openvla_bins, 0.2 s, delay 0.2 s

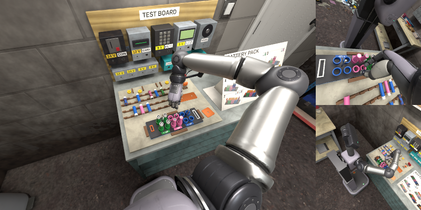R 94 2 538, 21 55 81, -42 79 -43, 5, tips 13 27 105, 13 52 106, 6 36 63, -8 34 55. Base. Head -25 52. Camera 1385, 0 -61 -79

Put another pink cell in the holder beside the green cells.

132 124 139 137 131 157 15 128 128 128 128 128 128 128 128 128 128 128 128 128 128 128 128 128
